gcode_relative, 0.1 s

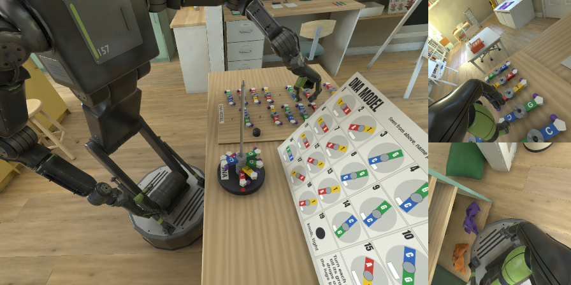R 121 -143 545, 10 87 -48, 43 -47 -77, 96, tips 15 -12 123, 21 106 124, 4 106 125, -13 107 122, -28 104 102. L 552 379 865, 5 -7 -100, -88 -48 -1, 30, tips 15 -24 124, 24 -69 126, 6 -69 125, -10 -40 66, -22 -39 60. Base. Camera 620 -331 1307, -41 57 -71, 85 52 -8

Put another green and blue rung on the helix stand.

T2 G91 G1 X-0.3 Y-0.7 Z-8.4 A0.0 B0.0 C0.0 S29.6
